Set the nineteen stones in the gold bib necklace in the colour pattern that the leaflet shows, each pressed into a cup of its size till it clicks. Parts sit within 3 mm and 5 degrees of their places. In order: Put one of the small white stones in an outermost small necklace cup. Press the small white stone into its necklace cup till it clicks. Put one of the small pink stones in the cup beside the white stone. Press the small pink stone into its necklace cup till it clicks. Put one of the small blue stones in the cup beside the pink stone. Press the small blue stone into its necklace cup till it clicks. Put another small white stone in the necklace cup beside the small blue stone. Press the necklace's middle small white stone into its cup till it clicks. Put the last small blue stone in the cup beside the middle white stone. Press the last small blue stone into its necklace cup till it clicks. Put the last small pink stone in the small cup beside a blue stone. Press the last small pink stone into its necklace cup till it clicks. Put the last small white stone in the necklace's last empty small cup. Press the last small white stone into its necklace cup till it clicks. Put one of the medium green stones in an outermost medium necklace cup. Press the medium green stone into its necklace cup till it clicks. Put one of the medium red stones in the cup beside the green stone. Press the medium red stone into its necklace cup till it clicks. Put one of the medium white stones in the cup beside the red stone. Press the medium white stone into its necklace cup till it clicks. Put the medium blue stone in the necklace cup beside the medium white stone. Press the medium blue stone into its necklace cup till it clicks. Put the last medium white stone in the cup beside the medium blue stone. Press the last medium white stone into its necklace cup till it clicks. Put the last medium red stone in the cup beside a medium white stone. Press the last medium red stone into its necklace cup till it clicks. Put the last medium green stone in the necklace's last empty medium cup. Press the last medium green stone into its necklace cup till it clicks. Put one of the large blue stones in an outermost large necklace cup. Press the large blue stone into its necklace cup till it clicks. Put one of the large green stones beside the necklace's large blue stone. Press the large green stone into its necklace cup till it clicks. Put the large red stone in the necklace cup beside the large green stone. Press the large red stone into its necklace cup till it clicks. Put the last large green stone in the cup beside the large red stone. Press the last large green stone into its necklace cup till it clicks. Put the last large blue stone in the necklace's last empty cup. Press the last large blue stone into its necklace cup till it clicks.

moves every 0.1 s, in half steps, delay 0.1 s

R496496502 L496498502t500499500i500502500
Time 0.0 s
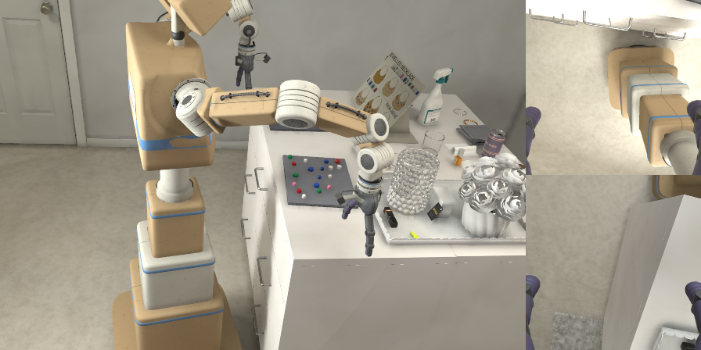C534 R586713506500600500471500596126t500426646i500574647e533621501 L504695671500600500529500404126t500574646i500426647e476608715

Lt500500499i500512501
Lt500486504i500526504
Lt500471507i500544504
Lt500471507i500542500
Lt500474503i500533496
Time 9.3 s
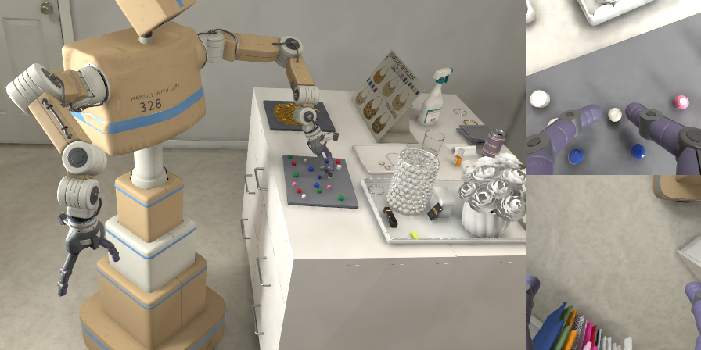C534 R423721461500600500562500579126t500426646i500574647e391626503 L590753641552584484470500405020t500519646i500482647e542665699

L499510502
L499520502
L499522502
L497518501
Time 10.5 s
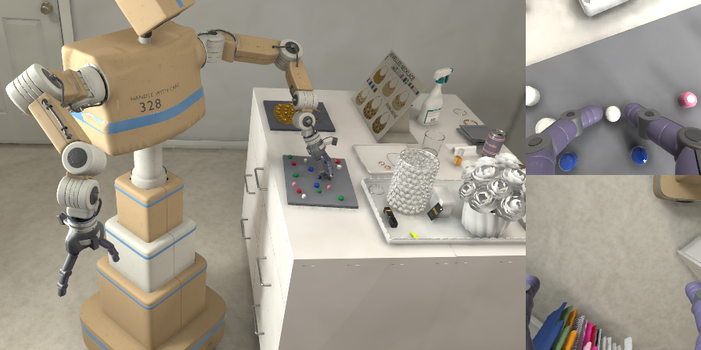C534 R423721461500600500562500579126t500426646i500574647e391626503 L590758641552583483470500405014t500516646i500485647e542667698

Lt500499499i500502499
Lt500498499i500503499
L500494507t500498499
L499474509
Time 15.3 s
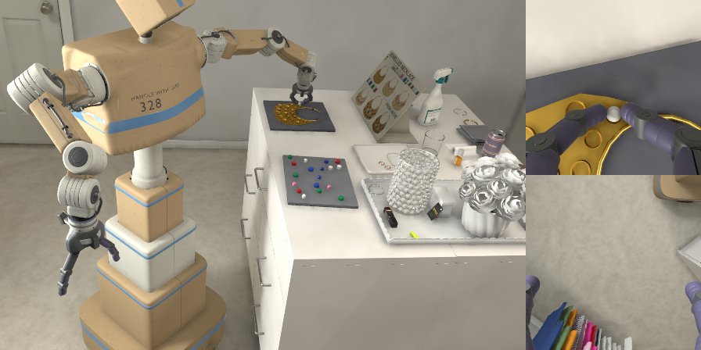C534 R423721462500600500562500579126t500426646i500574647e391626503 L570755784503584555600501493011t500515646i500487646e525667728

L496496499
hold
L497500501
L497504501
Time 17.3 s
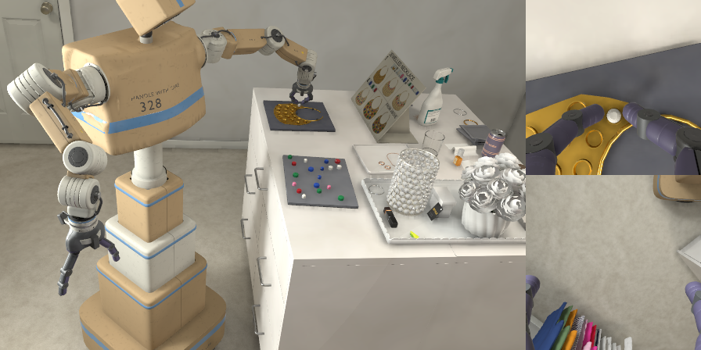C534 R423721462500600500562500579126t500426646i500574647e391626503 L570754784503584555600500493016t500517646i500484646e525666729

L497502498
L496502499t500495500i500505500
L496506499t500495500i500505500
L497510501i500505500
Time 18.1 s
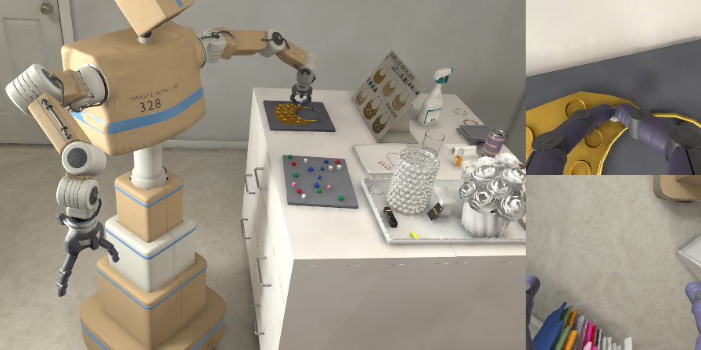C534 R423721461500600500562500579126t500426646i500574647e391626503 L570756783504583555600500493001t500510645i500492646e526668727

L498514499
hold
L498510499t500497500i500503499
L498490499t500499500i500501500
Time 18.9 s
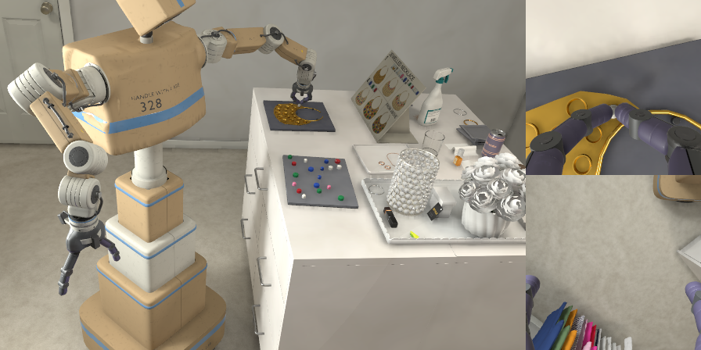C534 R423721462500600500562500579126t500426646i500574647e391626503 L570752780506584554599500489005t500512646i500490646e521662733

L506488398500534500500
L508494392500536500500t500502500
L507498389500538500500
L507498394499536502500
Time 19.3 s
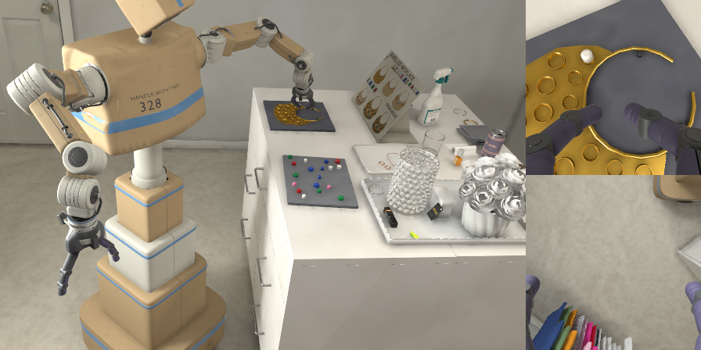C534 R423721462500600500562500579126t500426646i500574647e391626503 L573751758520583551593500464019t500518646i500482646e517660736

L507498394499538502500
L507498396497538501500
L504498397500538500500
L505498400500538500500
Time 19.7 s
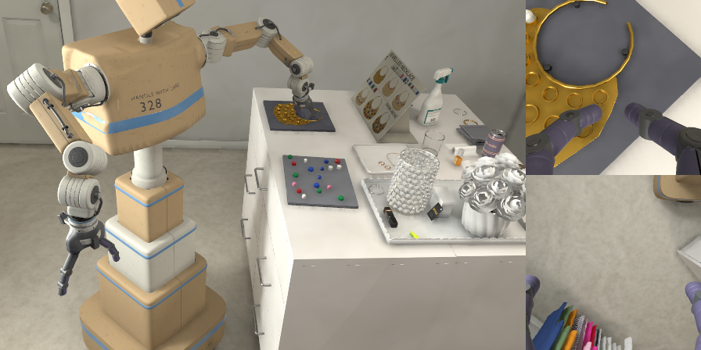C534 R423721462500600500562500579126t500426646i500574647e391626503 L575751733534584543578500437020t500518646i500482646e520661734

L508498399499540502500
L507498404499538502500
L506498405498538499500
L505498402498538499500
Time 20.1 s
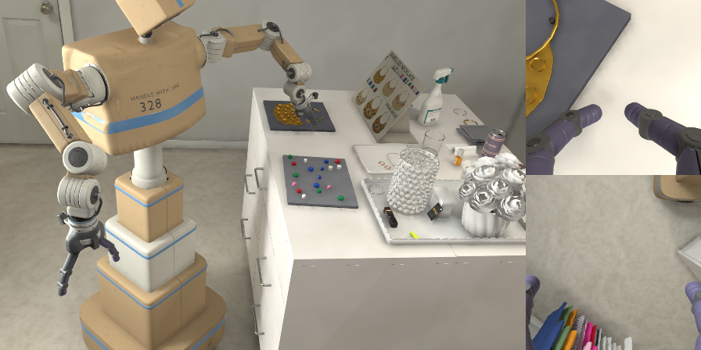C534 R423721461500600500562500579126t500426646i500574647e391626503 L577751714543584533560501420020t500518646i500482646e524662730

L507498404500538500500
L509496405500538500500e531502465
L507496404498540499500
L507496404498540499500
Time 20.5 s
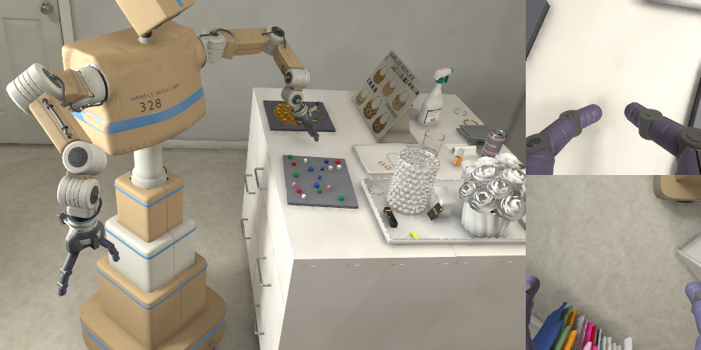C534 R423721461500600500562500579126t500426646i500574647e391626503 L580751693551584520535501406020t500518646i500482646e530663723

L505498402499538502500
L508498402499538502500
L510498399500538500500
L510496399498538499500
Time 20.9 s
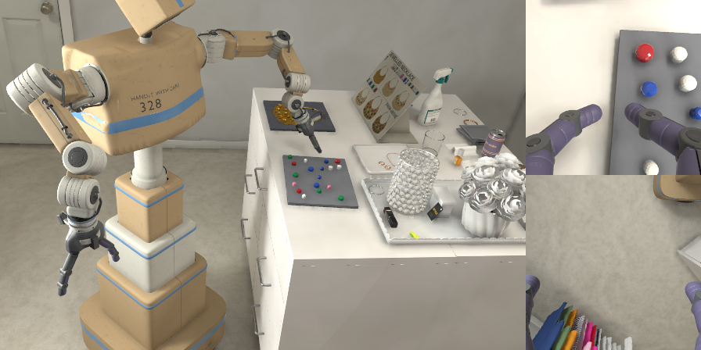C534 R423721461500600500562500579126t500426646i500574647e391626503 L582751668554584503504501400020t500518646i500482646e535665714

L509496393498538499500
L508496395498538499500
L509498393497536501500
L511500394499534502500
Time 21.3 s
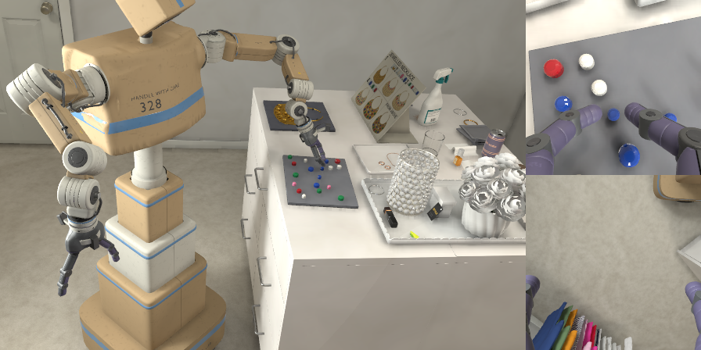C534 R423721461500600500562500579126t500426646i500574647e391626503 L585751648553584489479501402020t500518646i500482646e540667703

L510500396500530500500
L508504414498524499500
L505508431498518499500
L502506465498510499500
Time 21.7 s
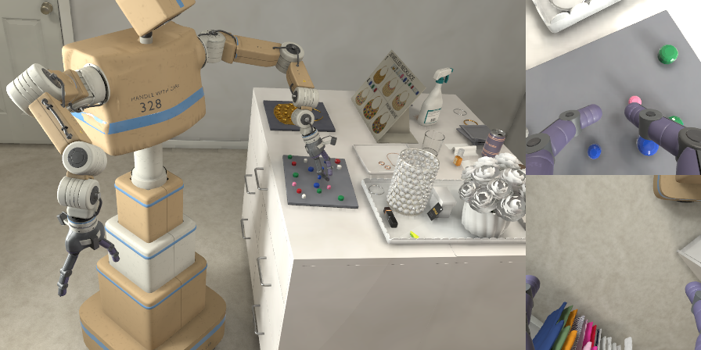C534 R423721461500600500562500579126t500426646i500574647e391626503 L587752627550584479460500408020t500518646i500482646e543669690

hold
L498498503
hold
L499498502
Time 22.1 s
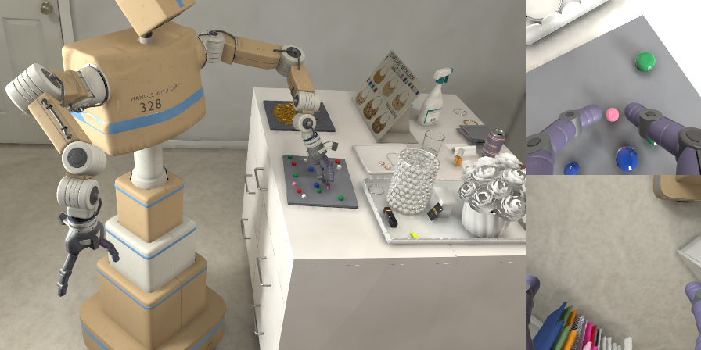C534 R423721461500600500562500579126t500426646i500574647e391626503 L587753624549584477458500409020t500518646i500482646e543669689

hold
L499498502
L499498504
hold
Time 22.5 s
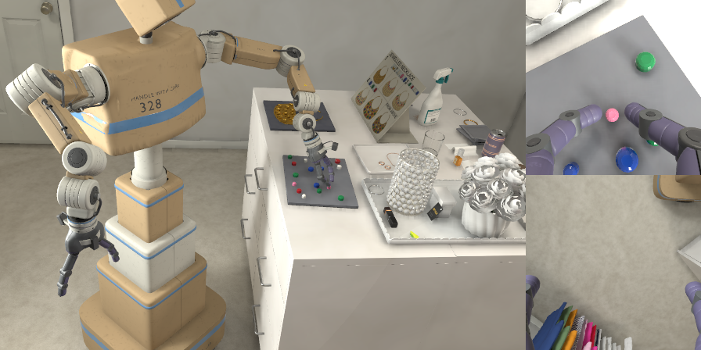C534 R423721461500600500562500579126t500426646i500574647e391626503 L588753624549584477458500409020t500518646i500482646e543669689

hold
hold
L498510503e501500491
L497520505
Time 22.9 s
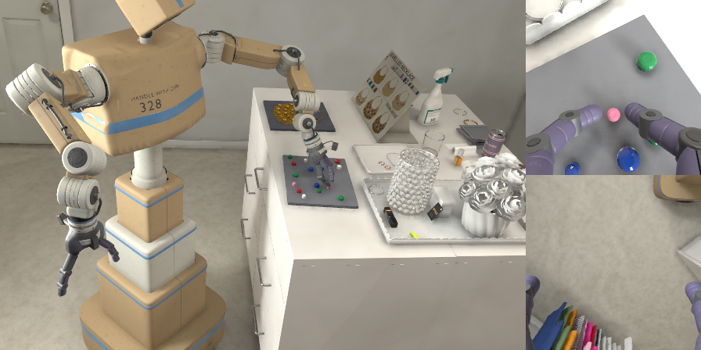C534 R423721461500600500562500579126t500426646i500574647e391626503 L588753624549584477458500409020t500518646i500482646e543669689

L498522503
L498518503
L499508502
hold
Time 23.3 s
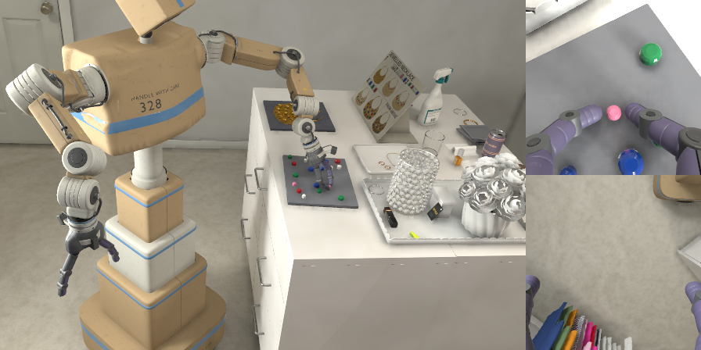C534 R423721461500600500562500579126t500426646i500574647e391626503 L588758624549584477458500409020t500518646i500482646e543671688

hold
Lt500496500i500504500
hold
Li500504500
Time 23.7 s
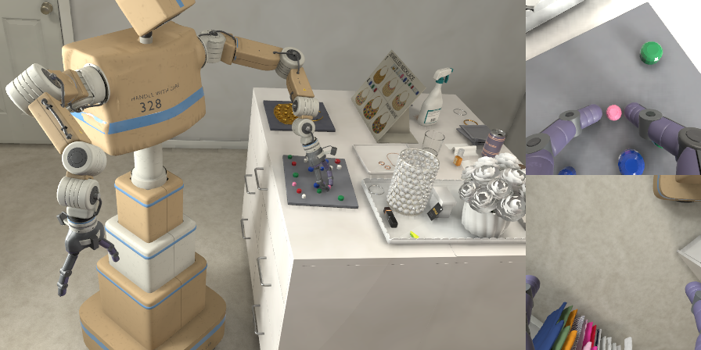C534 R423721461500600500562500579126t500426646i500574647e391626503 L588758624549584477458500409015t500516646i500484646e543671688

Lt500496500i500504500
Lt500499500i500502500
Li500502499
L499490504t500498499i500503499
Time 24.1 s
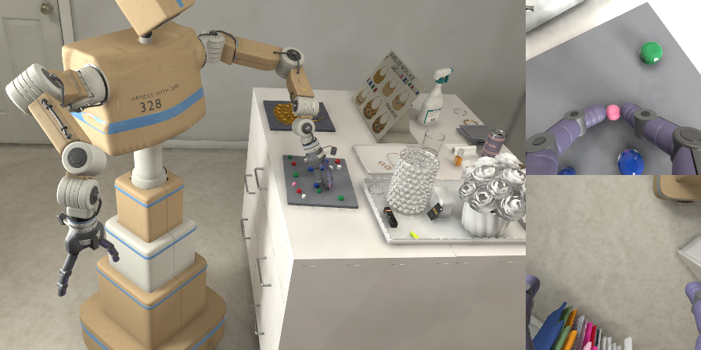C534 R423721461500600500562500579126t500426646i500574647e391626503 L587758624549584477458500409012t500514646i500486647e543671689

L498474506
L497466519500498500500
L492466540500492500500
L487476566500484500500
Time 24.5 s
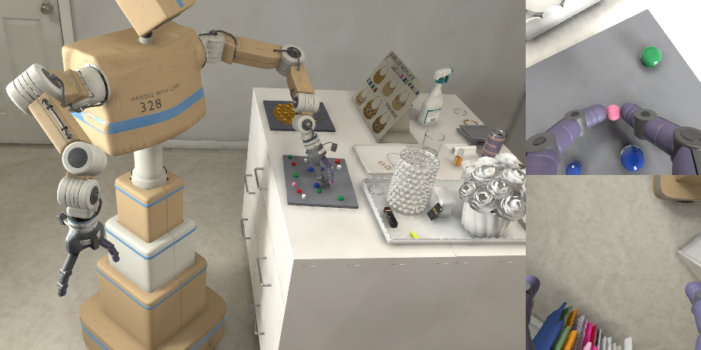C534 R423721461500600500562500579126t500426646i500574647e391626503 L587753627550584478459500409011t500514646i500486646e543668693

L486482589500478500500
L485490601500474500500
L483494604500470500500
L482498606502466501500
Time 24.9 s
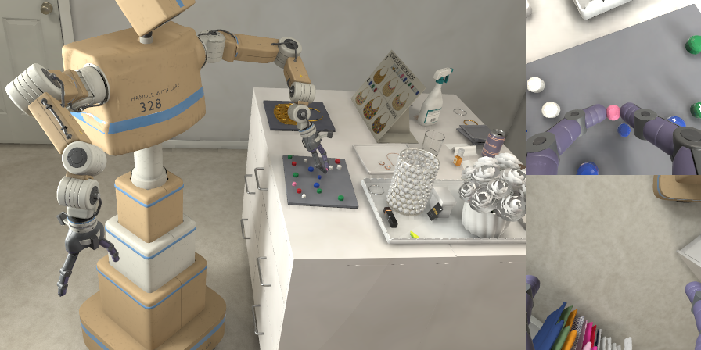C534 R423721461500600500562500579126t500426646i500574647e391626503 L584750649553584487478500403011t500514646i500486646e539666707

L484498603502466501500
L483500604502464501500
L483500600500462500500
L485498598500462500500
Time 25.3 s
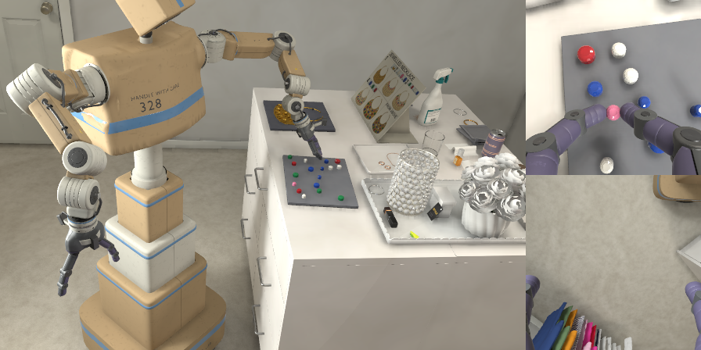C534 R423721461500600500562500579126t500426646i500574647e391626503 L580750668554584500500500400011t500514646i500486646e533665718

L484498595502462501500
L485498591502462501500
L486498589501462498500
L487498588501464498500
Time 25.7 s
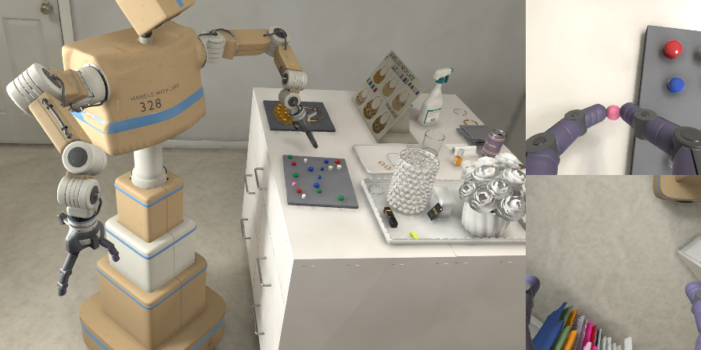C534 R423721461500600500562500579126t500426646i500574647e391626503 L577750688552584515528499404011t500514646i500486646e528663725

L487498588502464501500
L487496583502462501500
L488496586500462500500
L486498585500462500500
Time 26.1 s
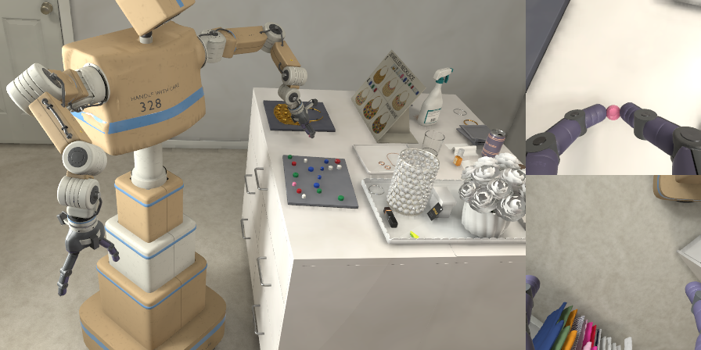C534 R423721461500600500562500579126t500426646i500574647e391626503 L574750709545584530555500417011t500514646i500486646e524662730

L486498585502462501500
L486498585502462501500
L488496586500464500500
L489498584500464500500
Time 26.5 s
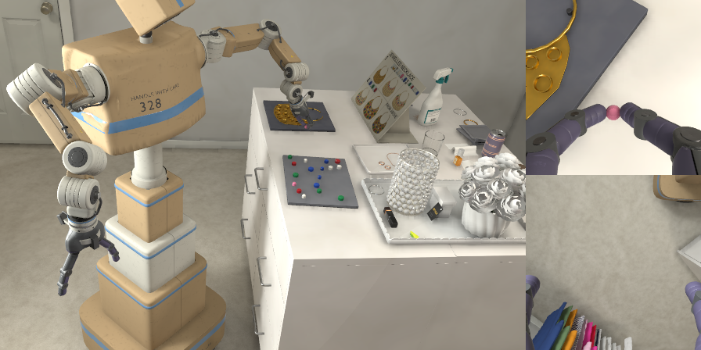C534 R423721462500600500562500579126t500426646i500574647e391626503 L572751725536584540574500432011t500514646i500486646e520661734

L487498588501462498500
L487496588503464499500
L487496588500464500500
L487496588500462500500
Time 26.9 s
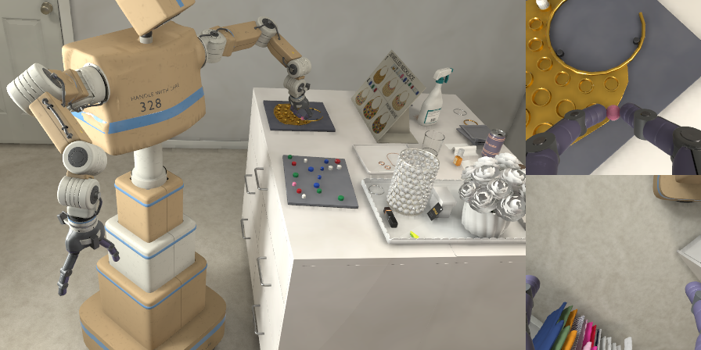C534 R423721462500600500562500579126t500426646i500574647e391626503 L569751746523584549591500458011t500514646i500486646e517660736

L486496589500462500500
L487498588500464500500
L487500590501464498500
L488502586503466499500
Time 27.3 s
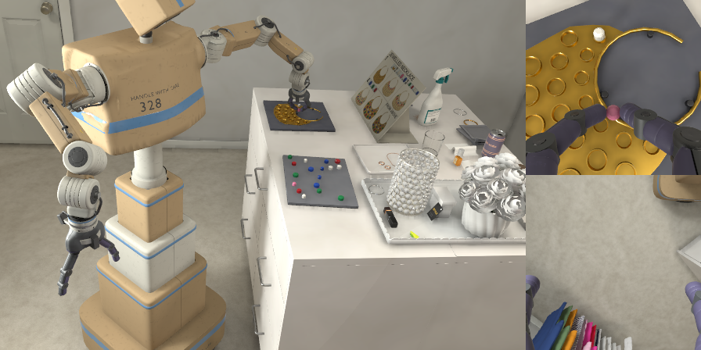C534 R423721462500600500562500579126t500426646i500574647e391626503 L566751763510584553598500481011t500514646i500486646e518660736

L491502571503472499500
L493510550500482500500
L494520534
L493518517501498498500
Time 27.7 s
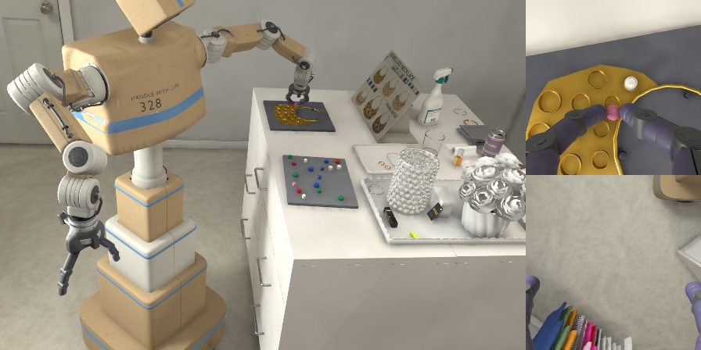C534 R423721462500600500562500579126t500426646i500574647e391626503 L565753777500584554600501499011t500514646i500486646e521663733

L496508507
hold
hold
hold
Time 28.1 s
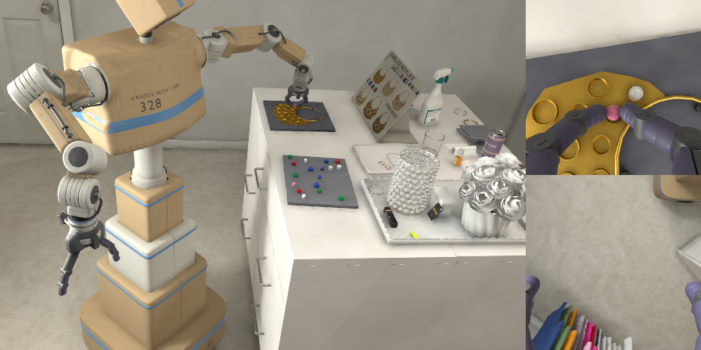C534 R423721462500600500562500579126t500426646i500574647e391626503 L564755778501584554600500499011t500514646i500486646e522664732

hold
hold
L497496498
hold
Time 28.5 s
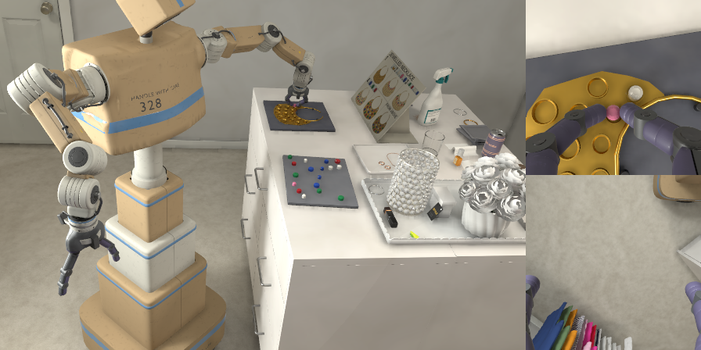C534 R423721462500600500562500579126t500426646i500574647e391626503 L564755778501584554600500499011t500514646i500486646e522664732

hold
hold
L497500501
L497504501
